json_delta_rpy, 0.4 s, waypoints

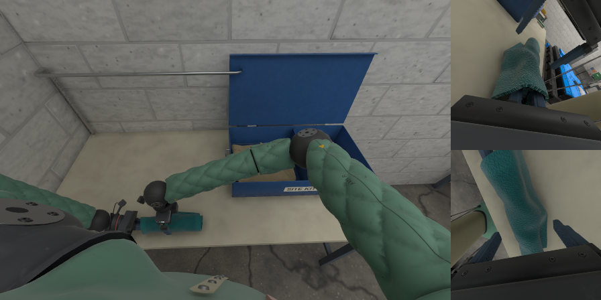R 341 353 75, 0 0 -100, 92 38 0, 108. L 297 424 35, 35 -88 -32, -74 -48 48, 14. Base. Head 20 49. Camera 133 38 861, 61 22 -76, 34 -94 0

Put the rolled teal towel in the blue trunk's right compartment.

{"right": {"position": {"x": 4.4, "y": 2.3, "z": -54.7}, "rotation": {"roll": 0.1, "pitch": 0.0, "yaw": -0.1}}, "left": {"position": {"x": 0.3, "y": -0.4, "z": 0.2}, "rotation": {"roll": 0.1, "pitch": -0.2, "yaw": 0.0}, "grip": 0.08}}
